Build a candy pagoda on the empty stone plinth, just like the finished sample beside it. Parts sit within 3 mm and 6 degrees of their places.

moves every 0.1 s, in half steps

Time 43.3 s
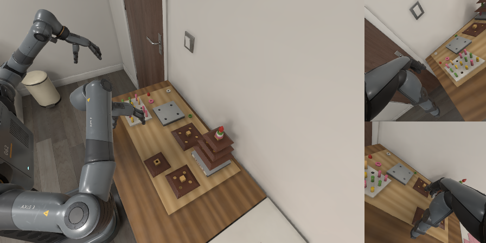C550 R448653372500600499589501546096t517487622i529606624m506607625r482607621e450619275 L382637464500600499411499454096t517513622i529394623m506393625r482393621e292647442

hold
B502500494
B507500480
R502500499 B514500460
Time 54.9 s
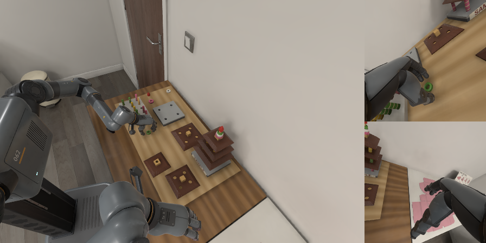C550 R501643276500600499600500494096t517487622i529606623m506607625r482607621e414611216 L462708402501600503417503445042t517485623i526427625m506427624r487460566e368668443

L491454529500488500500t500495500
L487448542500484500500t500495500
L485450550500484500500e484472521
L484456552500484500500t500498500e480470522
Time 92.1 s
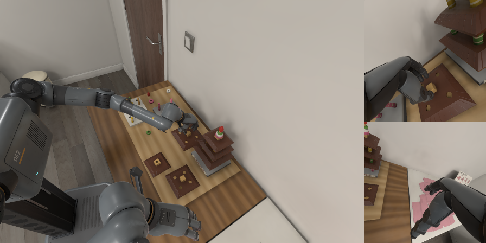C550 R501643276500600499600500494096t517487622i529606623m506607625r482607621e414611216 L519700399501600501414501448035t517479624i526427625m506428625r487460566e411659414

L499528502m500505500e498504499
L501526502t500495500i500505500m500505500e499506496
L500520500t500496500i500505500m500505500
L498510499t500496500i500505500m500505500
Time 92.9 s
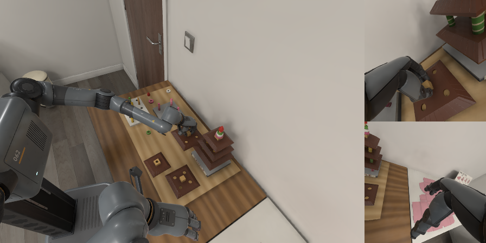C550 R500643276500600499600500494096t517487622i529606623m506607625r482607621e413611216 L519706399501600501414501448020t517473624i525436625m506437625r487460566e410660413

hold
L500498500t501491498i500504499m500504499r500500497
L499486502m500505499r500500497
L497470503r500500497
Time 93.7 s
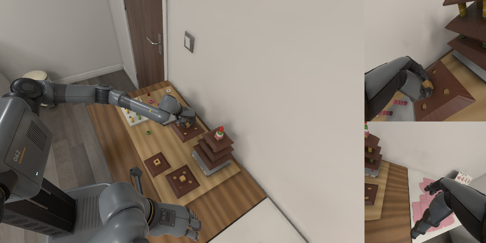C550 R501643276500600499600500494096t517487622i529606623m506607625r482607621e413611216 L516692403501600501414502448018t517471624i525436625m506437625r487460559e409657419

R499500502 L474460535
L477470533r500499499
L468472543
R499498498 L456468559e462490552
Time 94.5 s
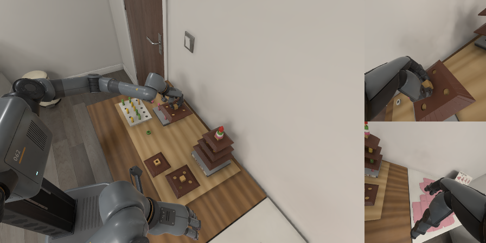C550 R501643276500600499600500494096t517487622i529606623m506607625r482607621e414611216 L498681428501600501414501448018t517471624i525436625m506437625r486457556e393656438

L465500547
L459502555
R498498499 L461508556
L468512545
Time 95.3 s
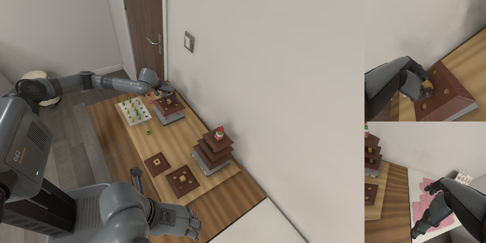C550 R501643276500600499600500494096t517487622i529606623m506607625r482607621e414611216 L489685441501600501414501448018t517471624i525436625m506437625r486457556e380657445

hold
hold
hold
R500500500 L498500499502504499500
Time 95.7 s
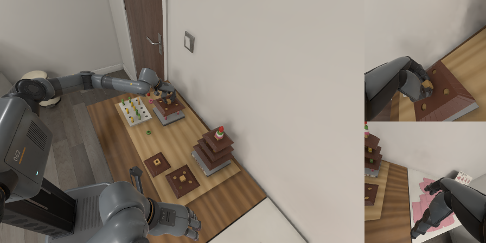C550 R501643276500600499600500494096t517487622i529606623m506607625r482607621e413611216 L489685441501600501414501448018t517471624i525436625m506437625r486457556e380657445

L498504499504506499500
L498508499
L498510499
L498508499
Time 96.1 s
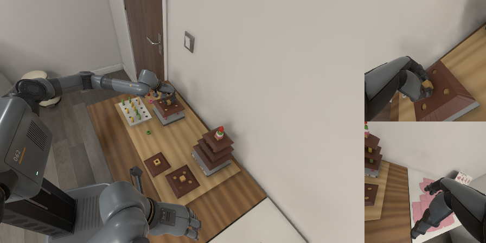C550 R501643276500600499600500494096t517487622i529606623m506607625r482607621e414611216 L489687441501600503413502451018t517471624i525436625m506437625r486457556e379658445

L500506500
hold
hold
L498498499
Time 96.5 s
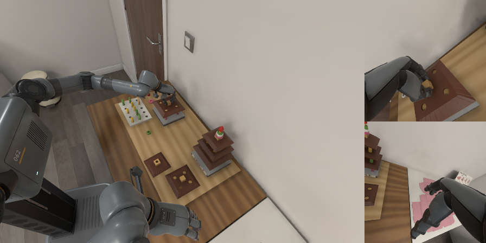C550 R501643276500600499600500494096t517487622i529606623m506607625r482607621e414611216 L489688441501600503413502451018t517471624i525436625m506437625r486457556e379658445

hold
hold
L500498500t500494499i500503499m500503499
R499500498 L501500498t500498500i500501500m500501500
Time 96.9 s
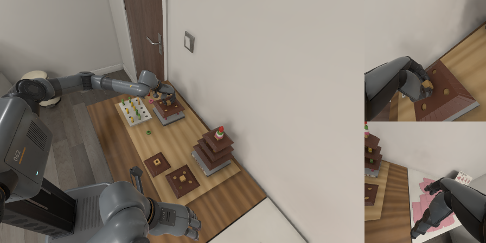C550 R501643276500600499600500494096t517487622i529606623m506607625r482607621e414611216 L489688441501600503413502451018t517471624i525436625m506437625r486457556e379658445

Lt500501500i500499500m500499500
Lt500501500i500498500m500499500
L500500500t500502500i500498500m500498500
Lt500502500i500497500m500497500
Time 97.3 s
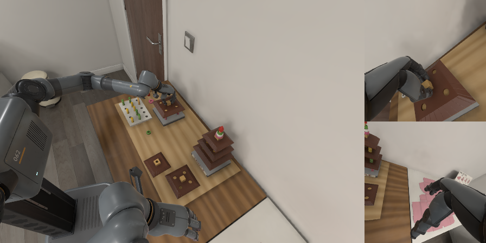C550 R501643276500600499600500494096t517487622i529606623m506607625r482607621e413611216 L489688441501600503413502451022t517473624i525434625m506435625r486457556e379658445

Lt500505500i501495500m500494500r500501502
Li501495500m500494500r500501505
Lr500502506
Lr500502506
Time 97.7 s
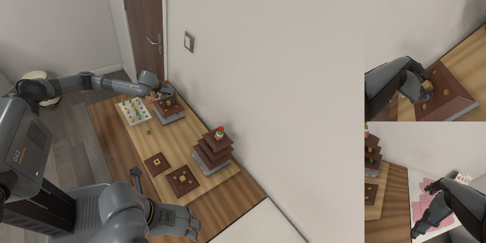C550 R501643276500600499600500494096t517487622i529606623m506607625r482607621e413611216 L489688440501600503413502451032t517477624i526429625m506428625r487459562e379658445

Lr500501505
hold
L500496500r500500502
R499500502 L498486501e498488506
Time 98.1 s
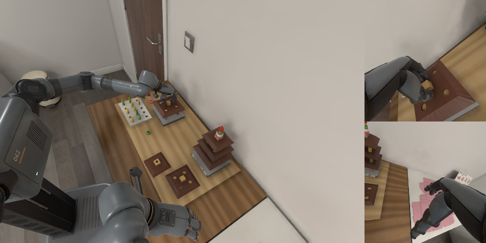C550 R501643276500600499600500494096t517487622i529606623m506607625r482607621e413611216 L489688440501600503413502451033t517478624i526429625m506428625r487460566e379658445

L496472501500498500500r500500501
L481462493500492500500
L466458487500486500500
L460470487500486500500
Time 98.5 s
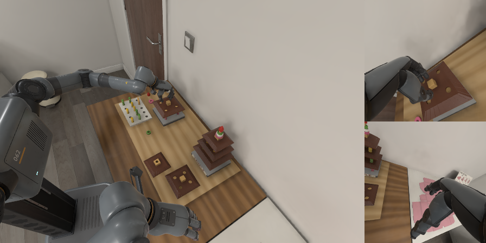C550 R501644276500600499600500494096t517487622i529606623m506607625r482607621e414611216 L485680439501600503416503446033t517478624i526429625m506428625r487460567e378655446

L460488487500488500500
L456502485500488500500
L447508482498486501500
L430516476498482501500
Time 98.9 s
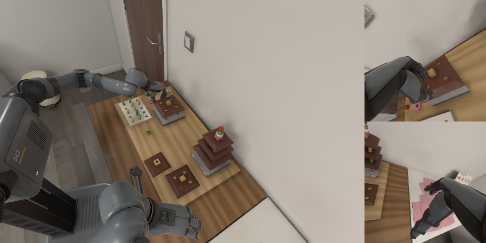C550 R501644276500600499600500494096t517487622i529606623m506607625r482607621e414611216 L475679436501600502422503438033t517478624i526429625m506428625r487460567e371657448

L416524472500478500500e446510511
L422526474500480500500
L435524479498482501500
L440528478498482501500
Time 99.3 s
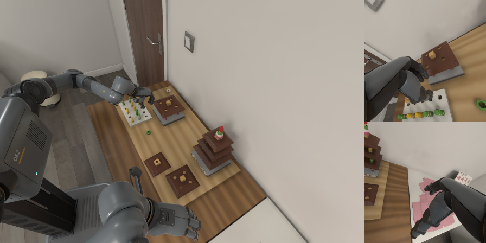C550 R500643276500600499600500494096t517487622i529606623m506607625r482607621e414611216 L459684430502600502432503427033t517478624i526428625m506428625r487460567e361659450

L438536478499482502500
L443538479499484502500
L455534484499486502500
L475528492499490502500
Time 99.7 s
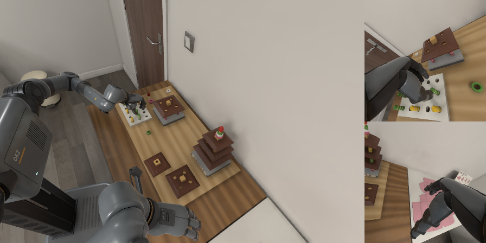C550 R500643276500600499600500494096t517487622i529606623m506607625r482607621e414611216 L446693426501600502442502418033t517478624i526428625m506428625r487460567e353663449

L492520498
hold
hold
hold
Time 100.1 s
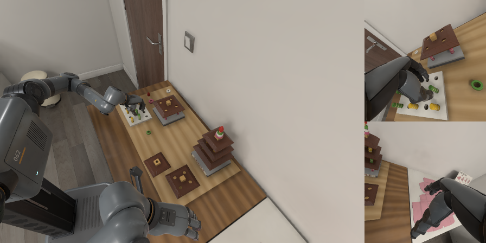C550 R501643276500600499600500494096t517487622i529606623m506607625r482607621e414611216 L446694426501600502443502418033t517478624i526428625m506428625r487460567e352664448

L498510499t500496500i500504500m500504500
L498522501t500494500i499506500m500506500
L498528501t500494500m500506500e494500500
L499526502t500495500i499506500m500506500e496498501
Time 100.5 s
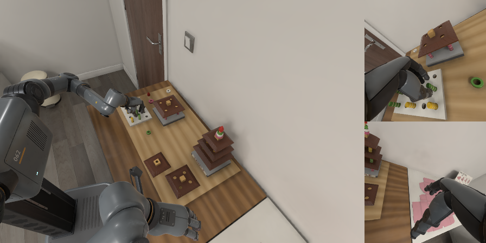C550 R501644276500600499600500494096t517487622i529606623m506607625r482607621e414611216 L445699426500600502443501418021t517472624i525434625m506434625r487460567e351664448

L499518502t500495500i499506500m500506500
L500510500t500495500i499506500m500506500
Lt500495499i499506499m500507499
L500502500t500495499i499506499m500507499
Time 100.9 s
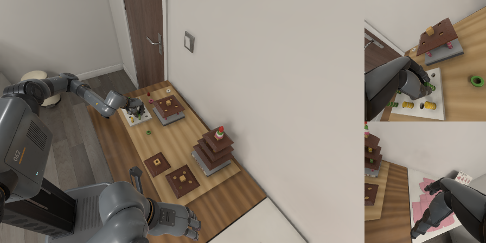C550 R501643276500600499600500494096t517487622i529606623m506607625r482607621e414611216 L445701426500600502443502418010t517467624i525440625m506441625r487460567e351664448

Lt500499500i500502500m500506500
Lm500505500
Lt501497499i500502499m500500499
L500498500t501494498i500503499m500500499r500500498
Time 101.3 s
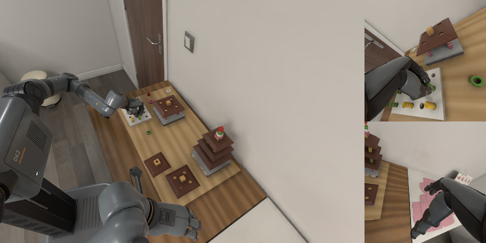C550 R500643276500600499600500494096t517487622i529606623m506607625r482607621e414611216 L445701426501600502443502418007t517467624i524442625m506446625r487460567e351664448

L500488500i500502499r500500497
L502474501t500495499i500503499m500502499
L511458505500502500500r500500497
L522446512500504500500i500504499
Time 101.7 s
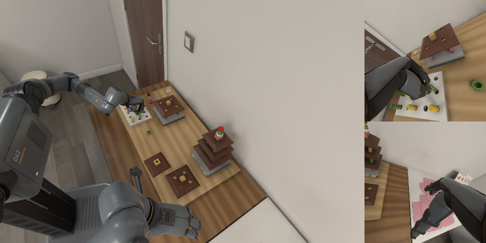C550 R500643276500600499600500494096t517487622i529606623m506607625r482607621e414611216 L447694427501600501442502419006t516466623i524442625m506445624r487460563e352663448

L536440520499506502500
L545438526499506502500
L547444527500506500500
L549450527501506498500
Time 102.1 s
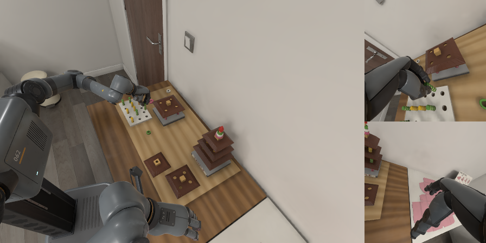C550 R501643276500600499600500494096t517487622i529606623m506607625r482607621e414611216 L457682432500600501438501421005t516466624i524443625m506445624r487460562e360660449

L559454534501506498500r500499499
L574456542501506498500e554472500
L577468545500506500500t501495499
L574480542500506500500m500502499r500500499
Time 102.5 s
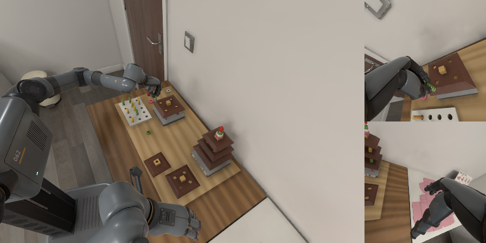C550 R501643276500600499600500494096t517487622i529606623m506607625r482607621e414611216 L472674441500600501435501424005t516466624i524443625m506445624r487459561e372655449

L557492534501506498500t501494498
L544498528
L548502531501504498500r500499499
L559506534501506498500
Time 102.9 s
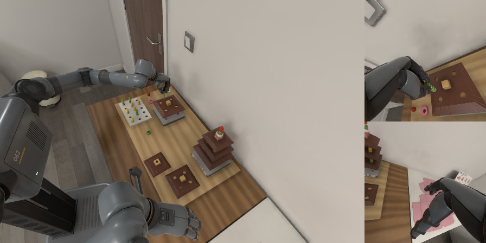C550 R500643276500600499600500494096t517487622i529606623m506607625r482607621e414611216 L482673447500600501433501426005t516465623i524442625m506445624r487459560e380653447

R502500501 L558512532501506498500
R501500498 L547516525
L528516513501502498500
R498498499 L507514506
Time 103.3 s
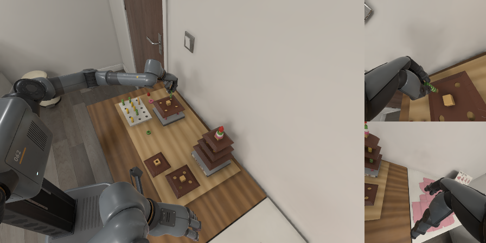C550 R501643276500600499600500494096t517487622i529606623m506607625r482607621e413611216 L492676453501600501430501428005t517465623i524442625m506445624r487458560e386652443

R499498502 L497508503
R499500502
hold
hold
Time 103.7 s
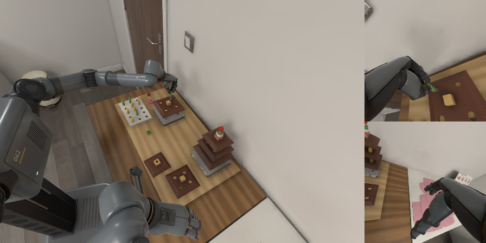C550 R501643276500600499600500494096t517487622i529606623m506607625r482607621e414611216 L492677453501600501430501428005t517465623i524442625m506445624r487458560e386653443

L499504498501500496500
L499510498502500494500
L500512500
L500510500
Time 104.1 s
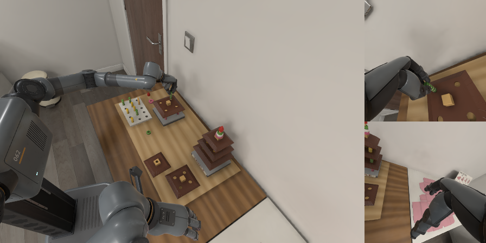C550 R500643276500600499600500494096t517487622i529606623m506607625r482607621e414611216 L492679453504600502430504428005t517465623i524442625m506445624r487458560e385654444

R501500498 L501510498
L501508498
L500506500
hold
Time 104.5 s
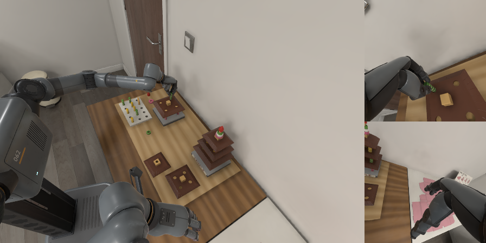C550 R501643276500600499600500494096t517487622i529606623m506607625r482607621e413611216 L492681453504600502430504428005t517465623i524442625m506445624r487458560e384655444

hold
hold
hold
hold
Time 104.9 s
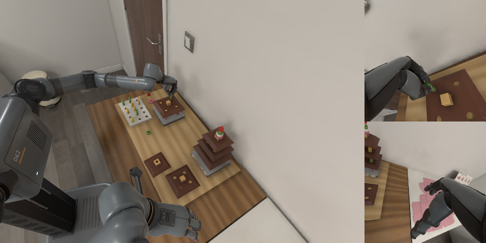C550 R501643276500600499600500494096t517487622i529606623m506607625r482607621e413611216 L492681453504600502430504428005t517465623i524442625m506445624r487458560e384655444

L499500502
hold
hold
hold
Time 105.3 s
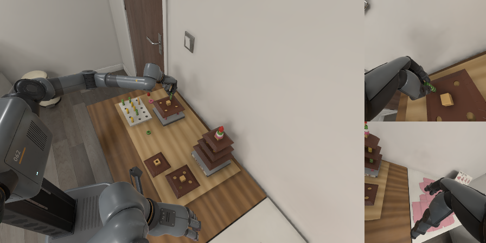C550 R501643276500600499600500494096t517487622i529606623m506607625r482607621e413611216 L492681453504600502430504428005t517465623i524442625m506445624r487458560e384655444

R499500502 L498502501t500498500i500502500m500501500
Lt500501500i500501500m500501500
Li500499500m500499500
Lt500501500i500498500m500498500
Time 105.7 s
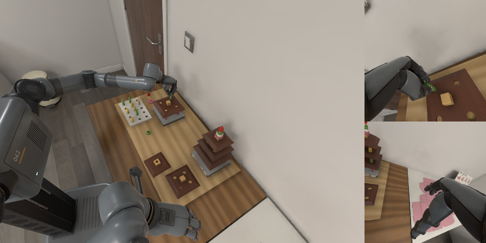C550 R500643276500600499600500494096t517487622i529606623m506607625r482607621e414611216 L491681453504600502430504428007t516467623i524442625m506445624r487458560e384655444

Lt500502500i500497500m500497500
Lt500503500i500497500m500496500
Lt500508500i501491500m500489500r500501503
L500498500t500508500i501491500m500489500r500501504
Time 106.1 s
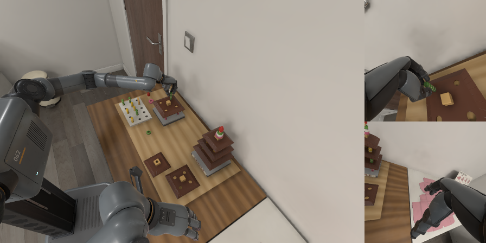C550 R501643276500600499600500494096t517487622i529606623m506607625r482607621e414611216 L491681453503600502430504428020t516472623i525435625m506437624r487459561e384655444

Lm500491500r500501505
Lr500501504
R501498498 L501500498
Lt501500500
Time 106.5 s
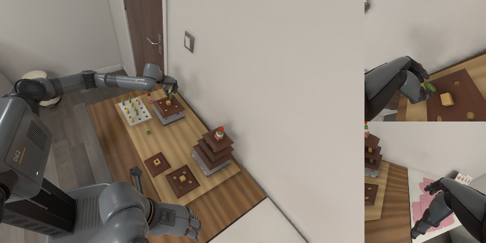C550 R501643276500600499600500494096t517487622i529606623m506607625r482607621e414611216 L492681453504600502430504428029t516476623i526431625m506430624r487460566e384655444

L501492498r500500501
L500478500
L492462498
L481444493500496500500e493476513
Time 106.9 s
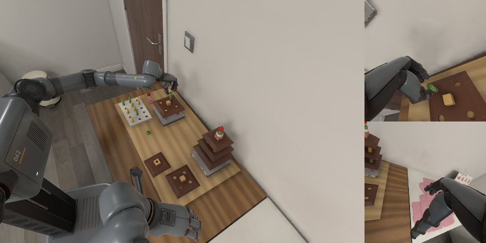C550 R501643276500600499600500494096t517487622i529606623m506607625r482607621e414611216 L491675452504600502431504428029t517476623i526431625m506430624r487460567e384654444

R498500499 L468446490500494500500
R498500501 L460466487
L456488486499496502500
L456500486
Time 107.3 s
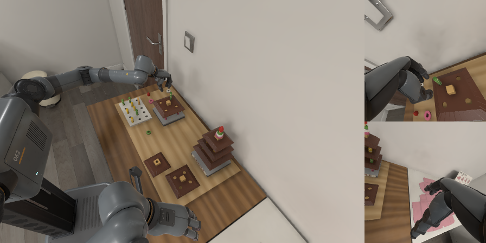C550 R500643276500600499600500494096t517487622i529606623m506607625r482607621e414611216 L482669449504600502433504426029t517476623i526431625m506430624r487460567e380651447

L449510483499496502500
L430524476499494502500
L415536470499492502500
L413542469499492502500
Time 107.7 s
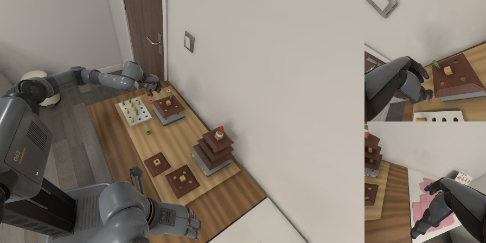C550 R500643276500600499600500494096t517487622i529606623m506607625r482607621e414611216 L466675444503600502437503423029t517476623i526431625m506430624r487460567e368655450

L422544474499494502500e433508510
L436542477499494502500
R501500498 L438544476499494504500
R501500498 L428550473499494504500
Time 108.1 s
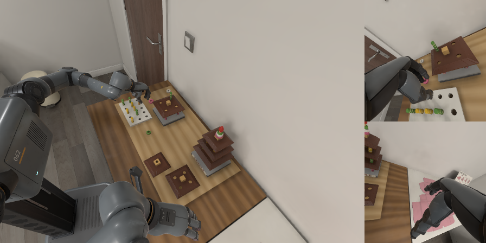C550 R501643276500600499600500494096t517487622i529606623m506607625r482607621e414611216 L451684438501600502440502420029t517476623i526431625m506430624r487460567e354657451

L430552476499494502500
L445548482499496502500
L466538489499496502500
L487526495
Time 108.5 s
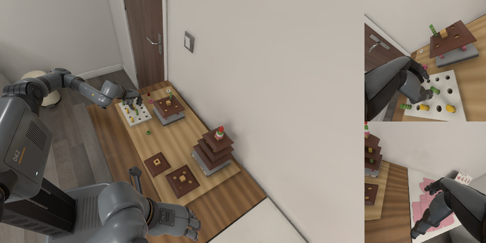C550 R500643276500600499600500494096t517487622i529606623m506607625r482607621e413611216 L441693435501600502443502418029t517476623i526431625m506430624r487460567e343659450

L499514498
hold
hold
hold
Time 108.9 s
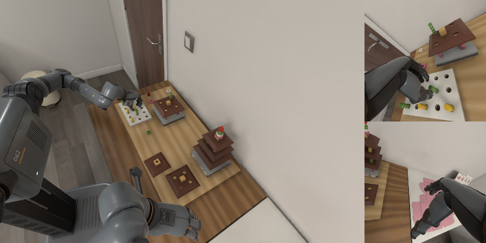C550 R500643276500600499600500494096t517487622i529606623m506607625r482607621e413611216 L441694435501600502443502418029t517476623i526431625m506430624r487460567e343660450

R500500500
L499502502t500498500i500504500m500503500
L498512501t500496500i499506500m500505500
R499500502 L496520501t500496500i499506499
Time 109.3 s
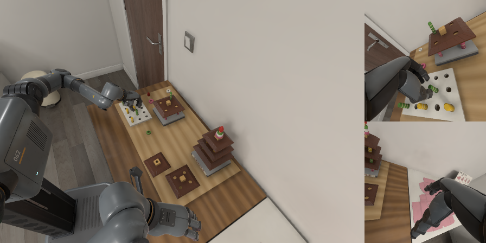C550 R501643276500600499600500494096t517487622i529606623m506607625r482607621e413611216 L440696435501600502443502418022t517473623i525435625m506434624r487460567e343660450

L498526501t500496500i499507499m500505500
L499528502t500497500i499506500m500505500
L500520500t500497500m500505500
L500510500t500496500i500504500m500505500
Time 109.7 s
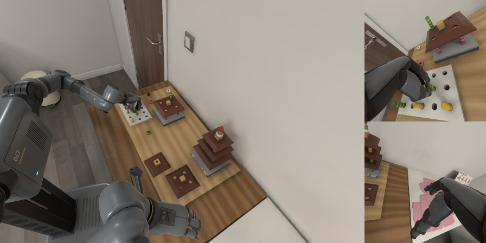C550 R501643276500600499600500494096t517487622i529606623m506607625r482607621e414611216 L440701435500600502443502418013t517470623i525441625m506440625r487460567e342661449

L500504500t500496500i499506500m500505500
Lt500496500m500505500
Lt500501500i500500499m500505500
Li500499499m500505500
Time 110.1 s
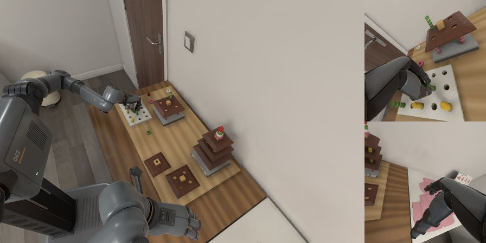C550 R501643276500600499600500494096t517487622i529606623m506607625r482607621e414611216 L440701435501600502443502418008t517469624i524444625m506445625r487460567e341661449

L498490499t500495499i500505499m500501499
L501476498t500492498i499506499r500500497e507488506
L513464499t500493499m500499499
R501500498 L529454501500502500500t501495499r500500497
